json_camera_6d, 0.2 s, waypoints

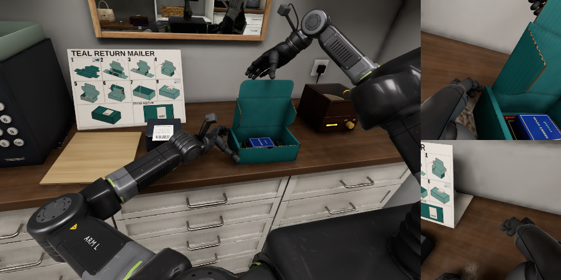R 157 -207 730, -53 84 13, -28 -32 90, 96, tips 15 -36 106, 21 130 107, 4 130 108, -13 131 105, -31 125 84. L 81 17 747, 82 36 44, 17 58 -80, 96, tips 15 34 109, 21 -127 109, 4 -128 110, -13 -129 107, -30 -123 86. Base. Camera 485, 6 -81 -58
{"right": {"position": [0.157, -0.207, 0.730], "rotation": [-0.799, -0.443, -0.406, -0.280, -0.322, 0.904], "gripper": 0.096, "thumb": [0.015, -0.036, 0.106], "index": [0.021, 0.130, 0.107], "middle": [0.004, 0.130, 0.108], "ring": [-0.013, 0.131, 0.105], "little": [-0.031, 0.125, 0.084]}, "left": {"position": [0.081, 0.017, 0.747], "rotation": [0.539, -0.735, -0.412, 0.174, 0.575, -0.799], "gripper": 0.096, "thumb": [0.015, 0.034, 0.109], "index": [0.021, -0.127, 0.109], "middle": [0.004, -0.128, 0.110], "ring": [-0.013, -0.129, 0.107], "little": [-0.030, -0.123, 0.086]}, "base": [0.000, 0.000, 0.000]}

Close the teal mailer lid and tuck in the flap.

{"right": {"position": [0.158, -0.201, 0.737], "rotation": [-0.798, -0.468, -0.380, -0.266, -0.293, 0.919], "gripper": 0.096, "thumb": [0.015, -0.036, 0.106], "index": [0.021, 0.129, 0.108], "middle": [0.004, 0.130, 0.108], "ring": [-0.013, 0.131, 0.105], "little": [-0.031, 0.125, 0.083]}, "left": {"position": [0.089, 0.016, 0.750], "rotation": [0.539, -0.734, -0.414, 0.169, 0.576, -0.800], "gripper": 0.096, "thumb": [0.015, 0.029, 0.113], "index": [0.021, -0.122, 0.113], "middle": [0.004, -0.122, 0.115], "ring": [-0.013, -0.122, 0.112], "little": [-0.028, -0.117, 0.092]}, "base": [0.000, 0.000, 0.000]}
